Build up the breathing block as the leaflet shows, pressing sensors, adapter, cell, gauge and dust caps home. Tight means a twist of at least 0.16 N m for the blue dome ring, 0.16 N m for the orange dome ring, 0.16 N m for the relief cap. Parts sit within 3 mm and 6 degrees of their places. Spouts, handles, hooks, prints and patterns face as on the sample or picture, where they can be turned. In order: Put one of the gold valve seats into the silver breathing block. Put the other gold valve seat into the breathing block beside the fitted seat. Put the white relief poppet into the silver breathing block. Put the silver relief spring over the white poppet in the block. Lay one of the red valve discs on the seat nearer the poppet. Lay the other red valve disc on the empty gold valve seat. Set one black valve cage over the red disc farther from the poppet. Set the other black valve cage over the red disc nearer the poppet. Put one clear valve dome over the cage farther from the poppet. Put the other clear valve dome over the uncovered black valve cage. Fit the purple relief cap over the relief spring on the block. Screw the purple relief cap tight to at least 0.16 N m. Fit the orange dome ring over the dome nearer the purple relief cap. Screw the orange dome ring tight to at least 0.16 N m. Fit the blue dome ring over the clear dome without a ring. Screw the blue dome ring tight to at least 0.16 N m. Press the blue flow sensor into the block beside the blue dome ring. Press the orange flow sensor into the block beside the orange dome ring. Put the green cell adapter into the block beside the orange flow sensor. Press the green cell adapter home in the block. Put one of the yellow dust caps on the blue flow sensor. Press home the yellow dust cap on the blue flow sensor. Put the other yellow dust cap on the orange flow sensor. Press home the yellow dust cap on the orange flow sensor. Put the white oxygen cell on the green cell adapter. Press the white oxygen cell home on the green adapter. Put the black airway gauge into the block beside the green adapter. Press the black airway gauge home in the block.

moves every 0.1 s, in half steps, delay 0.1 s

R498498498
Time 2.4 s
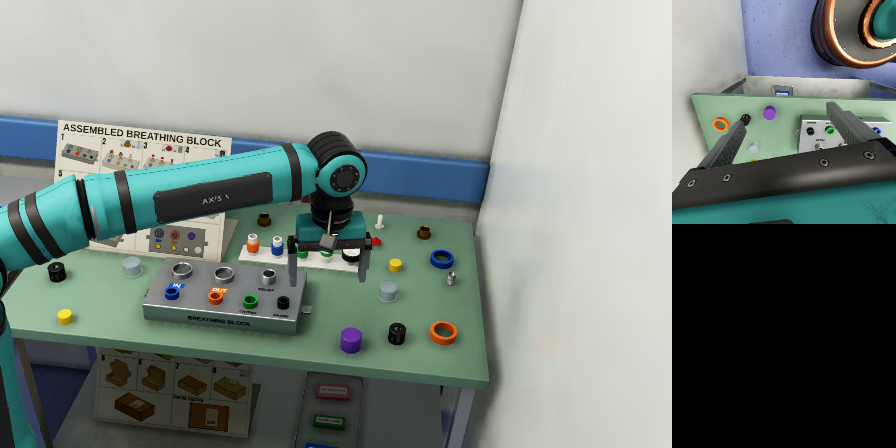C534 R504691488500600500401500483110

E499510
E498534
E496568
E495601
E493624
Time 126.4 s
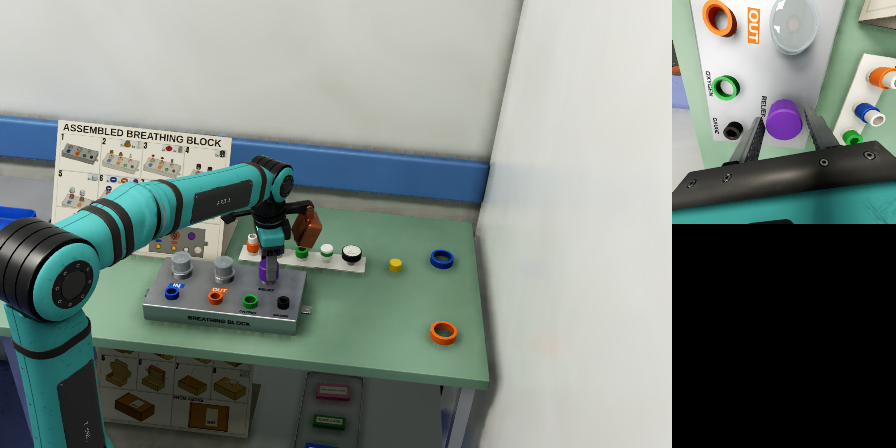C534 R472738553500600500464500593055

R499496497501362498500
R499496499500362500500
R499496498500362500500
R499498498500362500500
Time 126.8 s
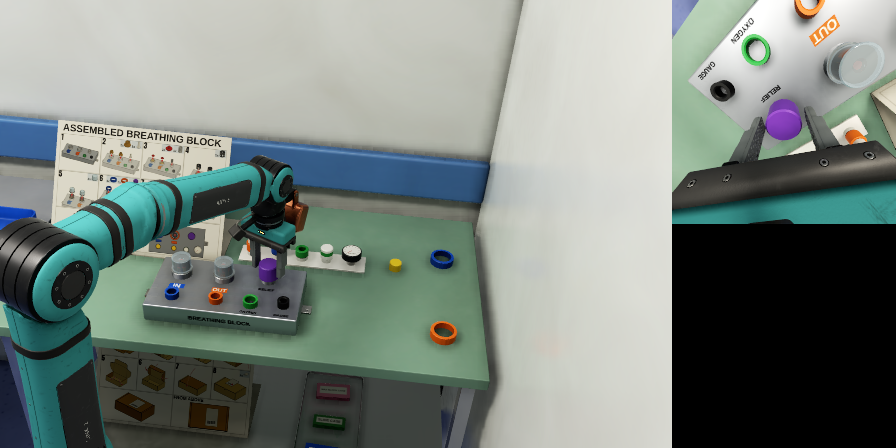C534 R472738553500600500410500543055

R500498498500362500500
R498498498500362500500
R498498498500362500500
R499498497500362500500
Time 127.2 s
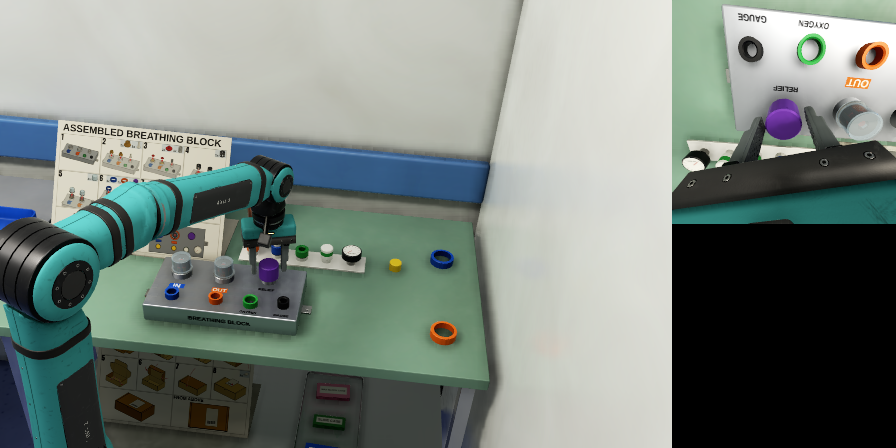C534 R472738553500600500405500468055

R499496497500370500500
R498496499500388500500
R499496498500418500500
R499498498500452500500
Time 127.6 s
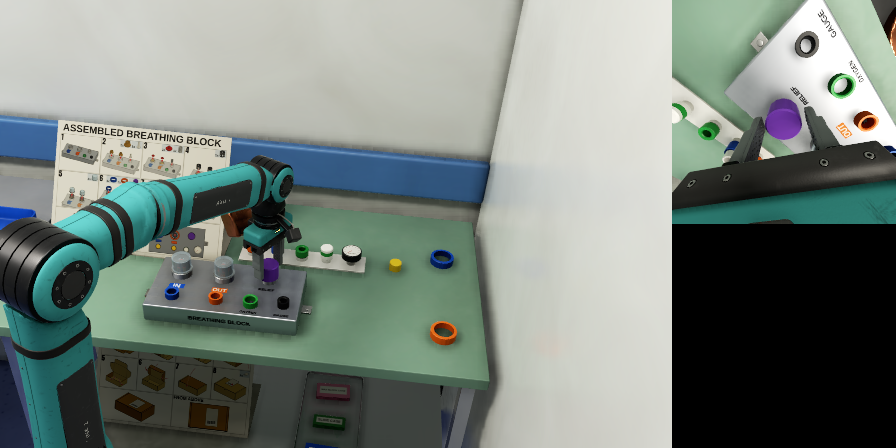C534 R472738553500600500450500414055

R499498498500478500483
hold
hold
hold
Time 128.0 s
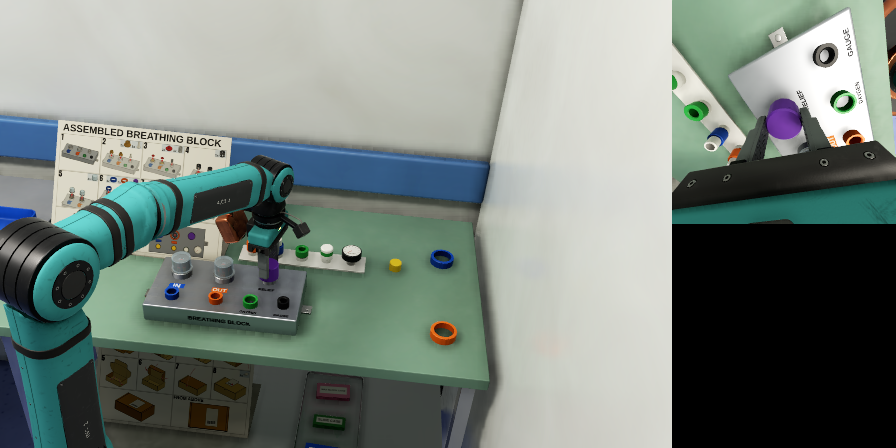C534 R472738553500600500469500405043

R497498499500514500500
R497498499500542500494
R497498499500574500500
R499498498500604500500
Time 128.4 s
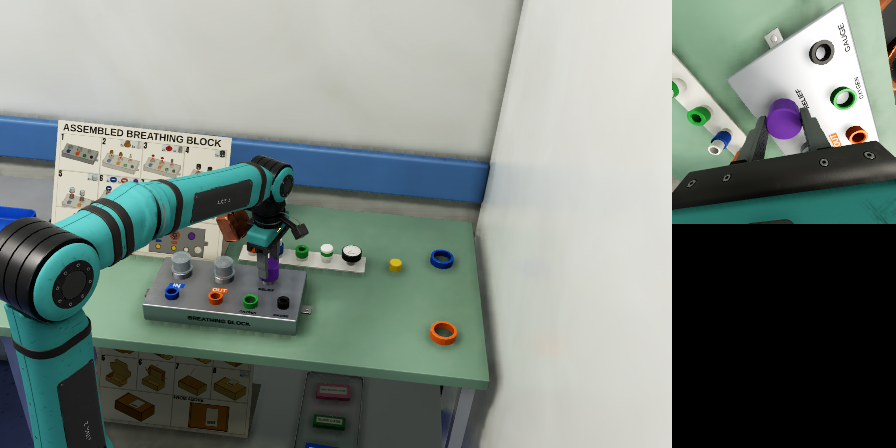C534 R472738553500600500458500409043

R499498498500622500500
R498498497500634500500
R497496497500636500500
R497496498500638500500
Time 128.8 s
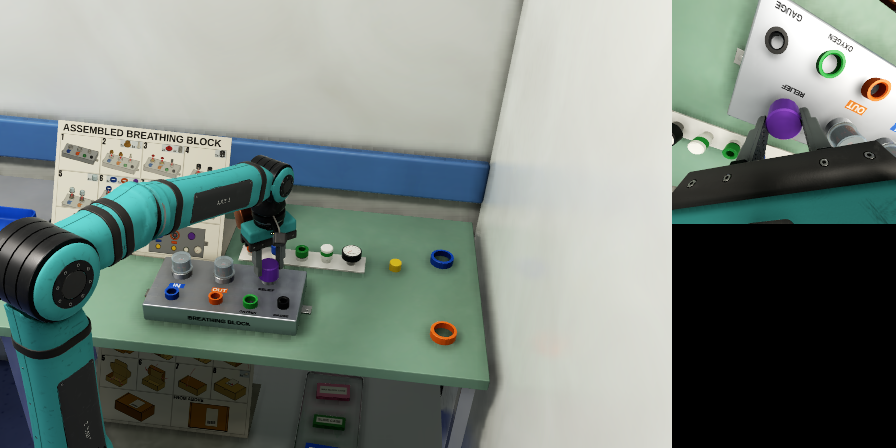C534 R472738553500600500411500454042

R497496497500638500500
R498496498500638500500
R498496498500638500500
R498496498500638500500
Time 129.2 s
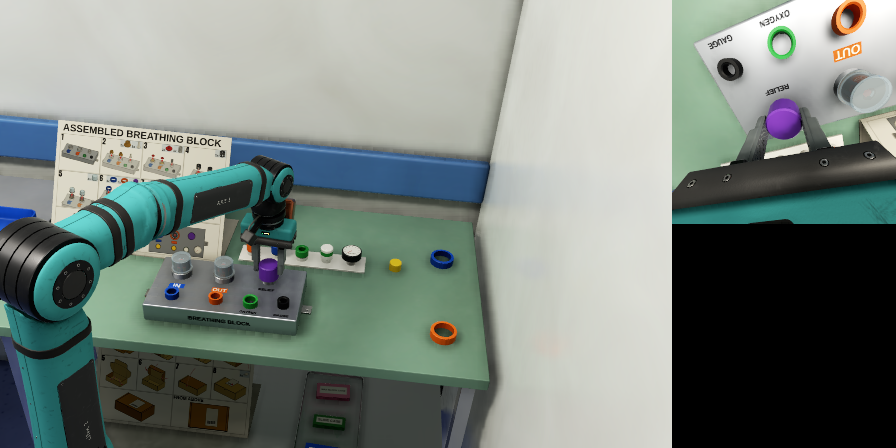C534 R472738553500600500404500528042

R497496497500638500500
R496496498500638500500
R497496497501638501500
R497496498502638501500
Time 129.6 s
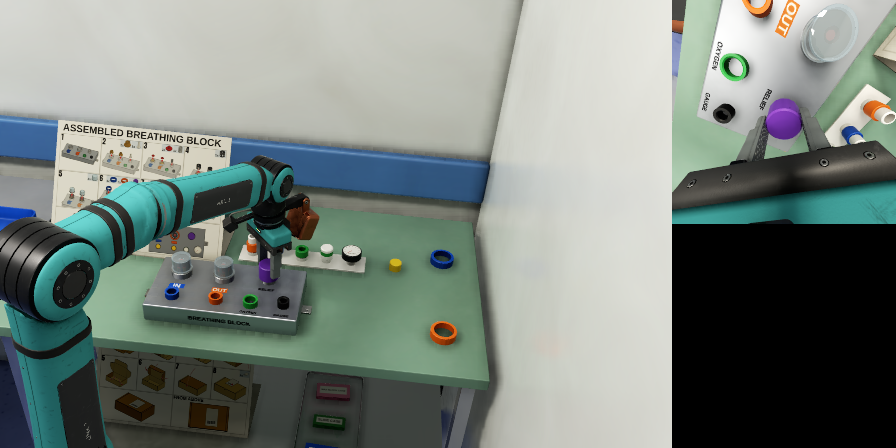C534 R472739553500600500449500586042

R496496498502638501500
R497494497500640500500
R496494498500640500500
R498494498502638500500
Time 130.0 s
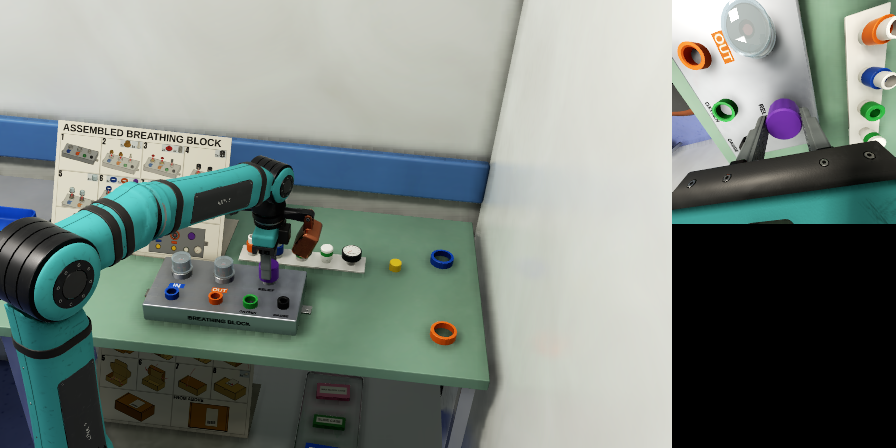C534 R472739553500600500523500597042

R497494499502638499500
R497494499500638500500
R497494500500638500500
R497494498500638500500
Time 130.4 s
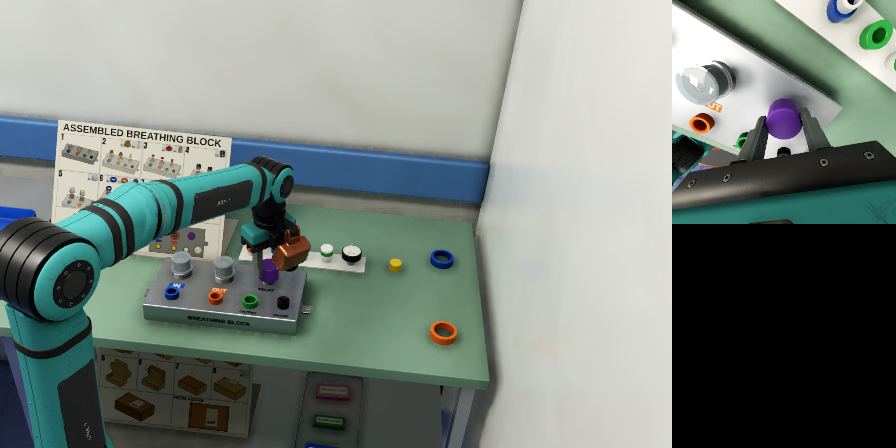C534 R472739553500600500584500554042

R496494498502630501500
R498494499502612501500
R498494498500584500500
R498494498500550500500
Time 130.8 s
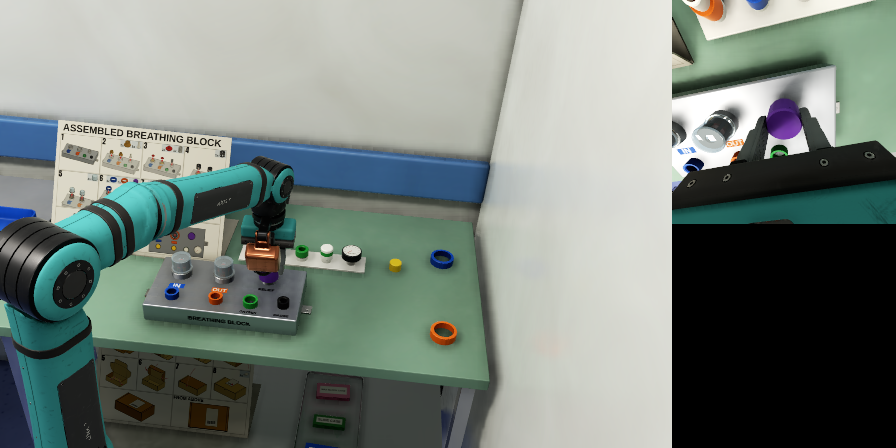C534 R472739553500600500599500488042

hold
hold
hold
hold
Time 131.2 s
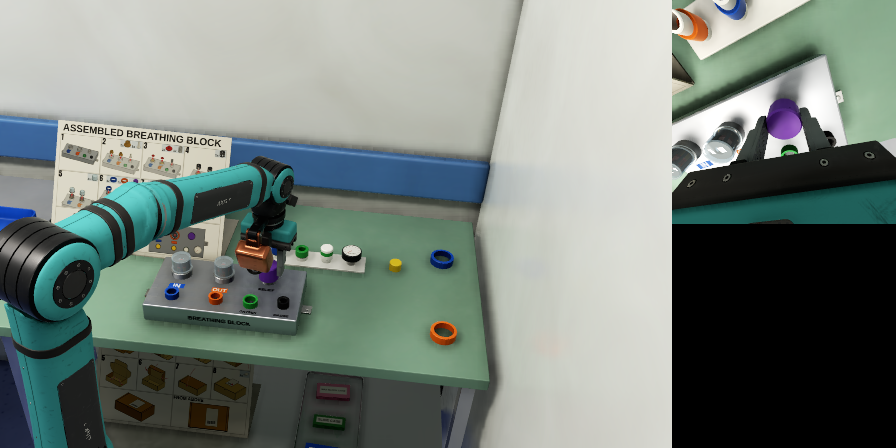C534 R472739553500600500596500473042

R498492499502500499512
hold
R498496499500496500500
R499500498500474500500
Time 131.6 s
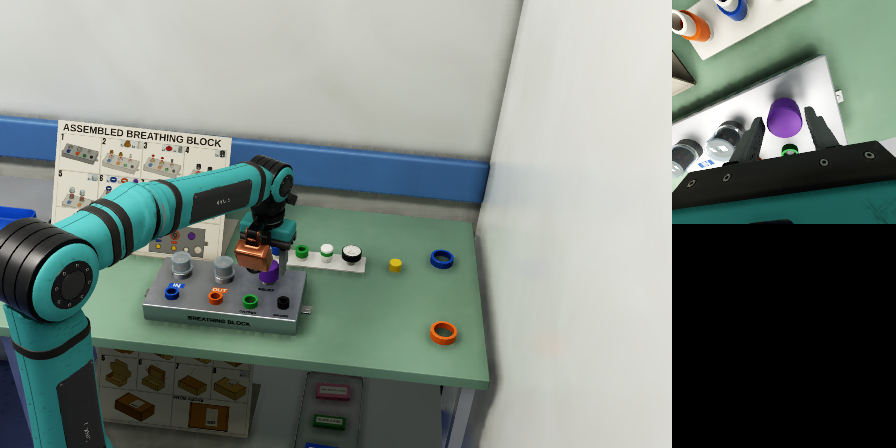C534 R472738553500600501596500473054

R499502498500442500500
R500502498500408500500
R498500498500384500500
R498500498500370498500
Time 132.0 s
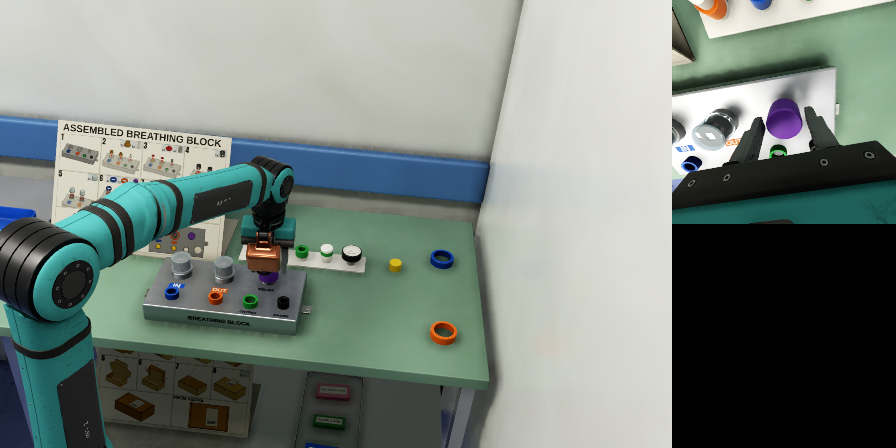C534 R472739553500600500600500505054

R498498498500366498500
R499498497501364498500
R499496497500362500500
R498496499500362500500
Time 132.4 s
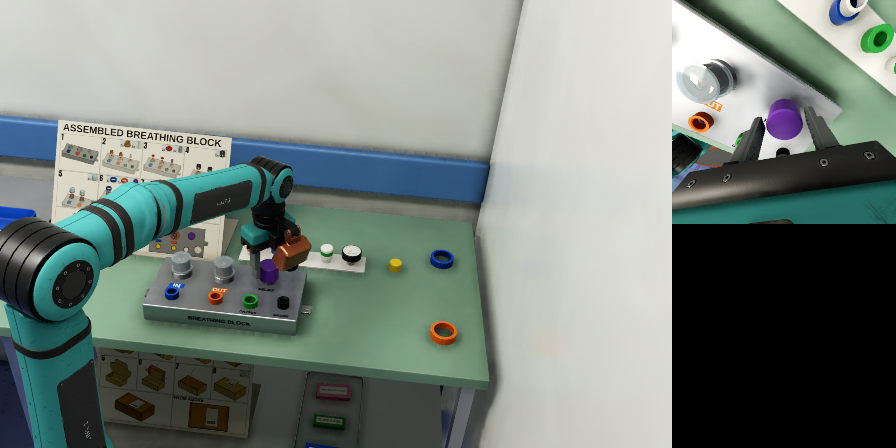C534 R472739553500600500571500571054

R499496498500362500500
R499498498502362499500
R499498496502362499500
R498498496502362500500
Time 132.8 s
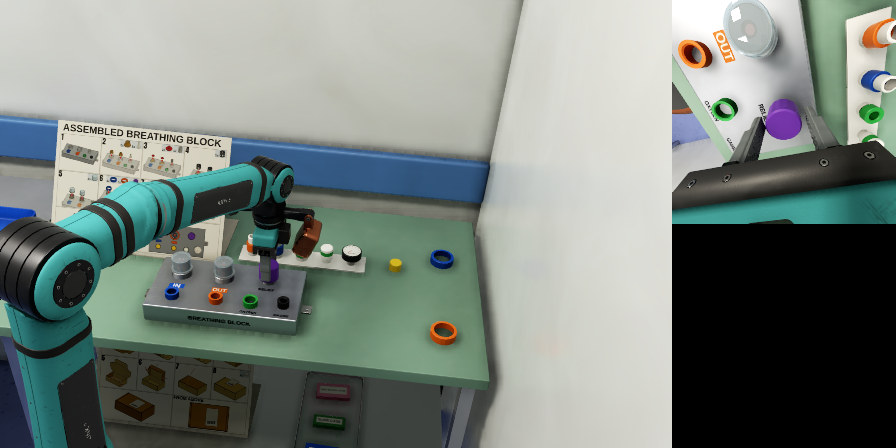C534 R472739553500600500502500600054

R498498498500362500500
R498498499501362498500
R498498499501362498500
R500496497501362498500
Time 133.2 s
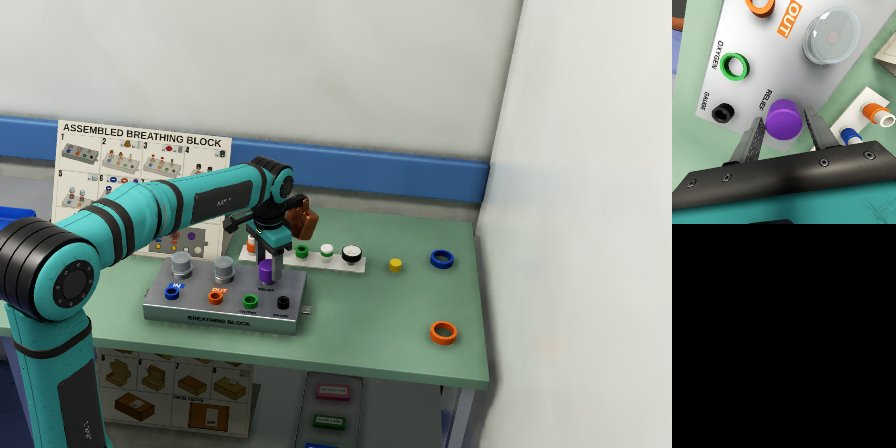C534 R472739553500600500432500574054

R499496496500362500500
R499496498500362500500
R499498498500362500500
R498498498500362500500
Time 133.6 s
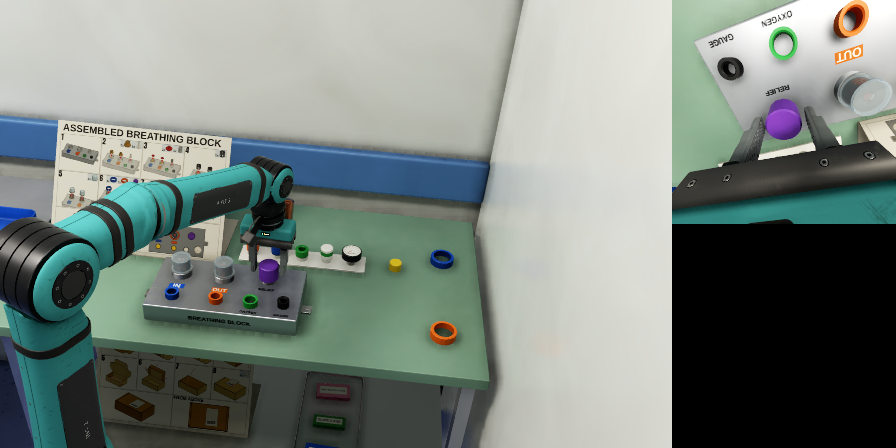C534 R472739553500600500400500506054

R498498498500362500500
R498496498500362500500
R499496497500364500500
R499496497500378500500
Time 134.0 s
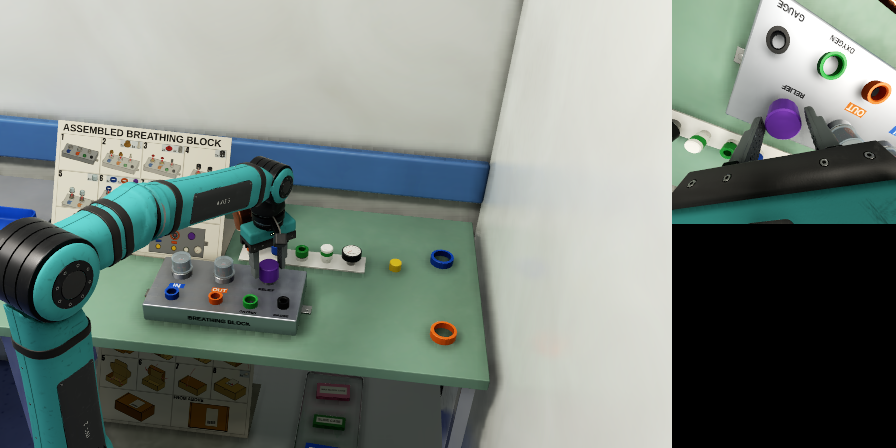C534 R472739553500600500424500436054

R499498499500400500500
R499498498500434500500
R499498498500466500480
hold
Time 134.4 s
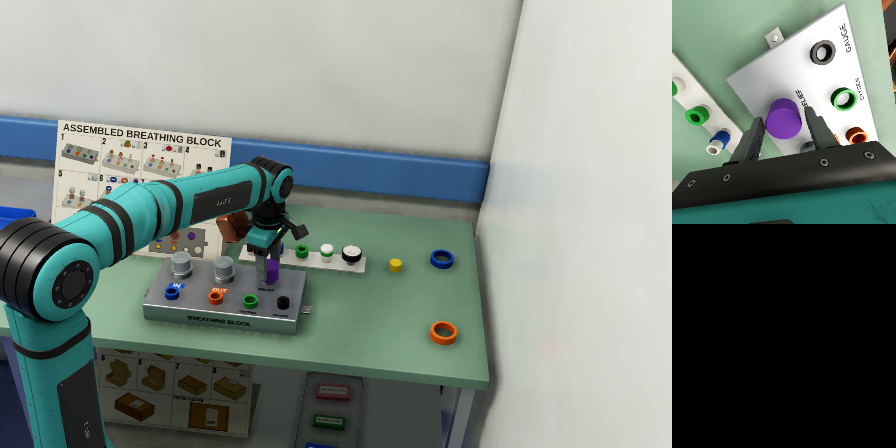C534 R472739553500600500467500406054

hold
hold
R497498499500502500500
R497498499500528500500
R497498499500560500490
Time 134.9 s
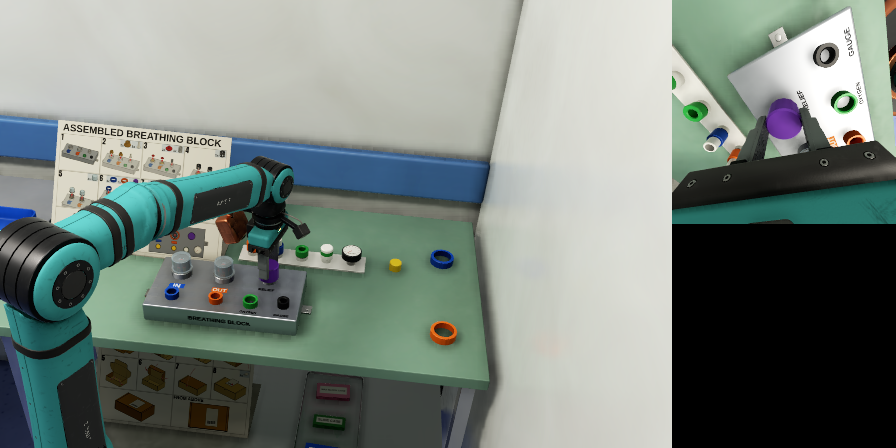C534 R472739553500600500469500405042

R499498498500596500500
R499498498500620500500
R498498497500634500500
R497498497500640500500
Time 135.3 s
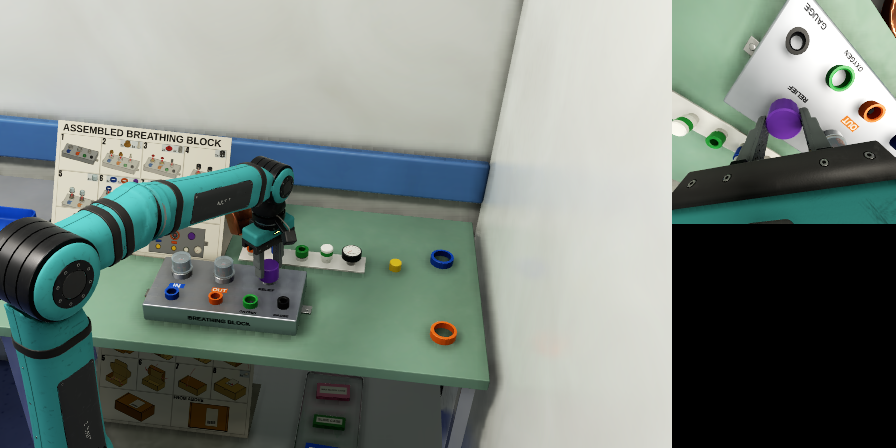C534 R472739553500600500426500433042

R497496498500644500500
R497496496500644500500
R499496498500644500500
R498496498500644500500
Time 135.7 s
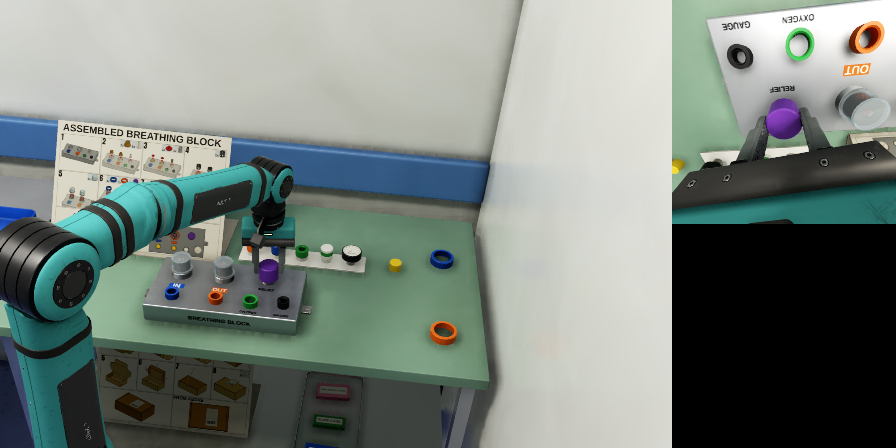C534 R472739553500600500400500505042

R497496496500644500500
R497496497500644500500
R496496498501644502500
R497496497501644501500
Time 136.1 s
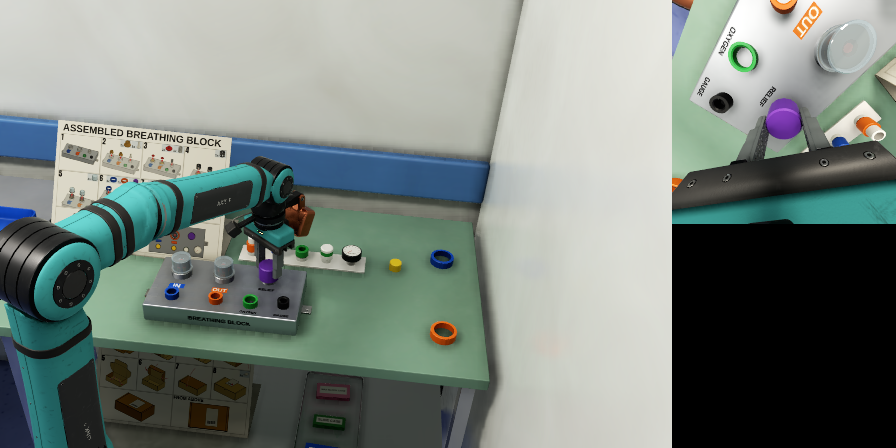C534 R472739553500600500433500575042

R497496498502644501500
R496496498502644501500
R497494497502644500500
R496494498502644500500
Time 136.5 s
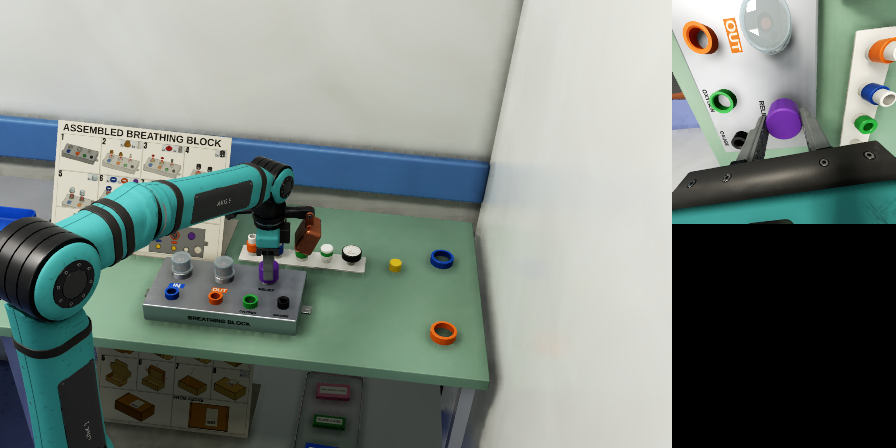C534 R472739553500600500506500600042

R498494498502644500500
R497494499502642499500
R497494499500626500500
R497494500500604500500
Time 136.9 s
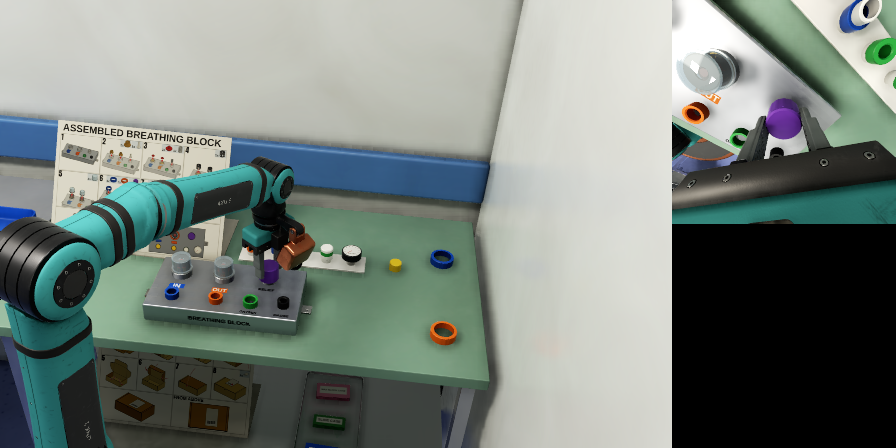C534 R472739553500600500575500566042

R497494498500570500500
hold
R496494498502522501500
hold
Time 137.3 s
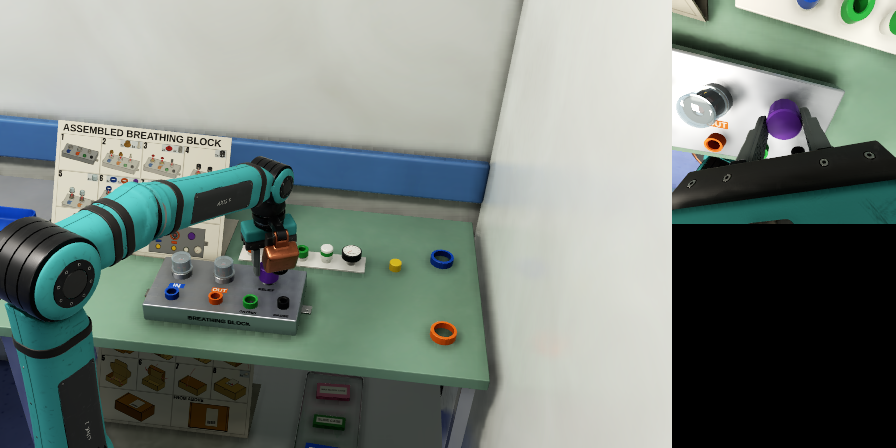C534 R472739553500600500594500535043

hold
hold
R497494497500504500513
hold
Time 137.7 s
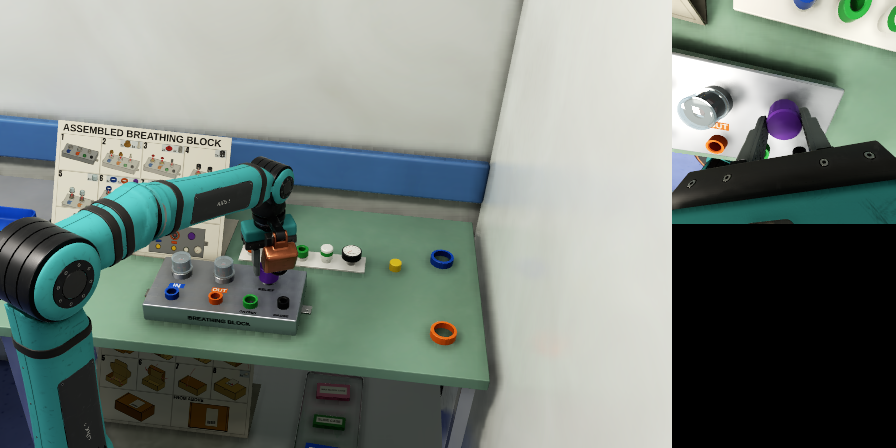C534 R472739553500600500594500534042

hold
hold
R501498498
hold
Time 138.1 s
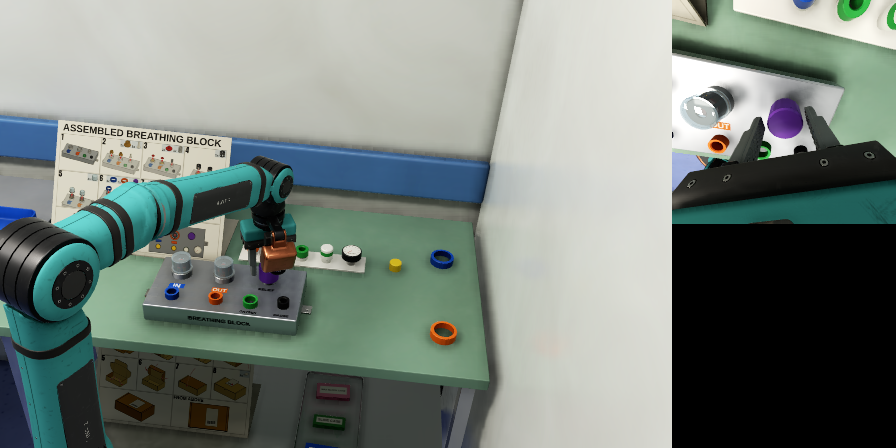C534 R472739553500600500595500532056

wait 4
R499500497
R499502497
hold
hold
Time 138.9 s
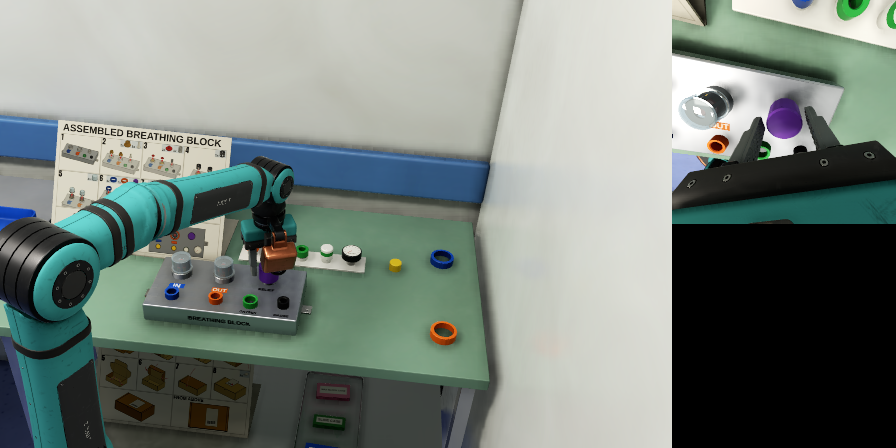C534 R472739553500600500595500532056

hold
R499480497
R499462497
R499440497
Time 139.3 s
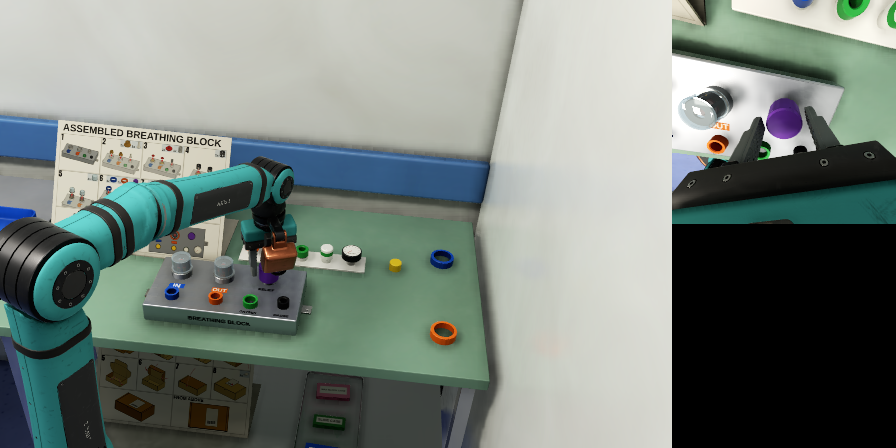C534 R472738553500600500595500532056

R505430498
R531444489
R563466481500498500515
R599492470
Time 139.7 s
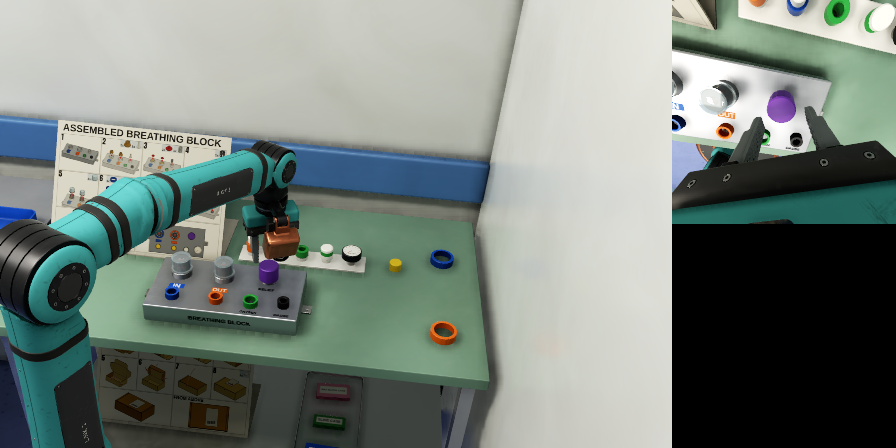C534 R475729552500600500595500532056

R622506466500496500500
R636512463501496498500
R639514460501494498500
R642516460
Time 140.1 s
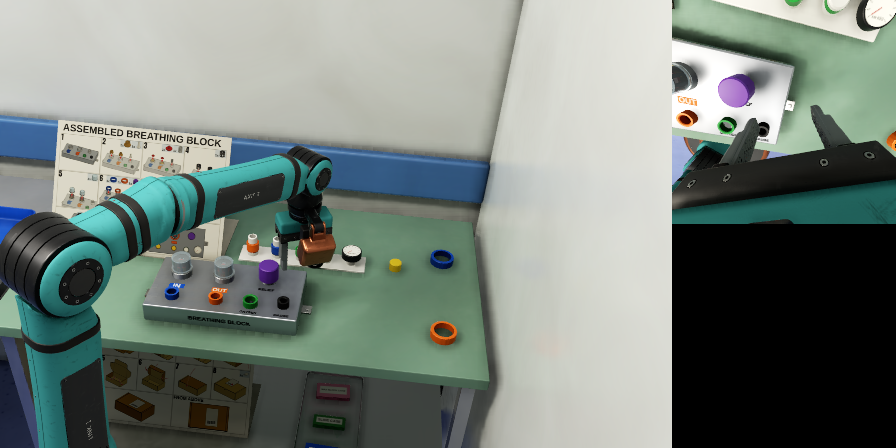C534 R494730547499600501594500534071

R641520458499496497500
R642520460499496497500
R641522458
R641522458500494500500
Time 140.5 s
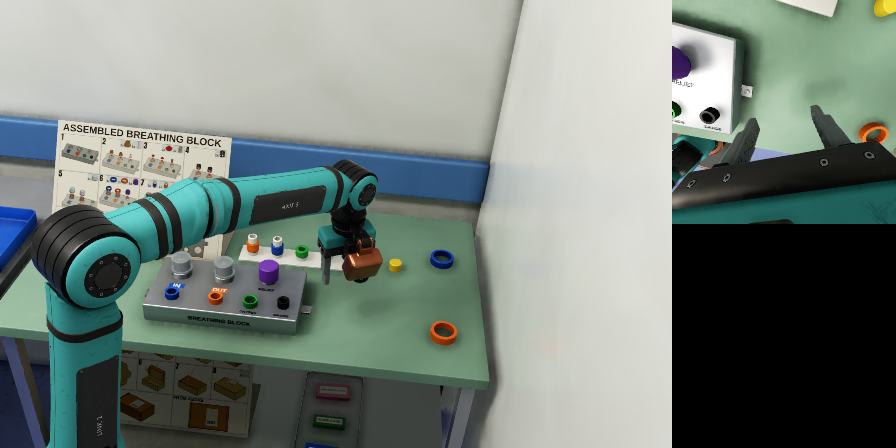C534 R516733541500600500593500537071

R641524459
R641526460501494498500
R640530461
R638534461499496497500
